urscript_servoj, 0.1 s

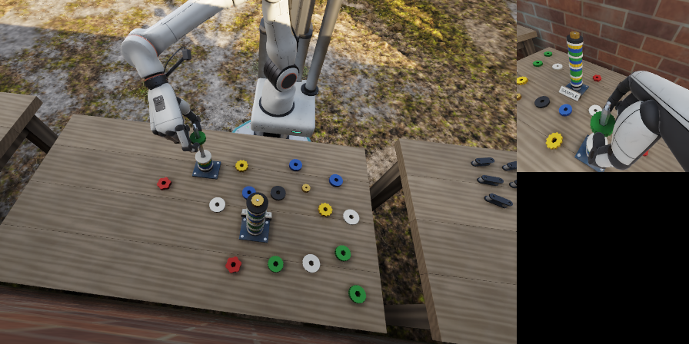R joints 55 8 103 18 92 -95, 456 -248 202, -5 43 -90, 99 14 1, 28, tips 23 33 158, 23 100 159, 9 64 89, -14 60 80, -31 60 73. Torso joints 357. Base. Camera 922 -24 853, -49 -2 -87, -11 99 4
servoj([0.9535, 0.1326, 1.7915, 0.3198, 1.6053, -1.6594])
rq_move(203)
set_thumb([0.023, 0.033, 0.158])
set_index([0.023, 0.100, 0.159])
set_middle([0.009, 0.064, 0.089])
set_ring([-0.014, 0.060, 0.080])
set_little([-0.031, 0.060, 0.073])
set_torso([0.357])
set_base([0.000, 0.000, 0.0000])

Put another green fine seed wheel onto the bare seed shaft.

servoj([0.9533, 0.1598, 1.8573, 0.3734, 1.5143, -1.6962])
rq_move(232)
set_thumb([0.023, 0.041, 0.156])
set_index([0.024, 0.093, 0.158])
set_middle([0.009, 0.063, 0.089])
set_ring([-0.015, 0.061, 0.080])
set_little([-0.030, 0.059, 0.073])
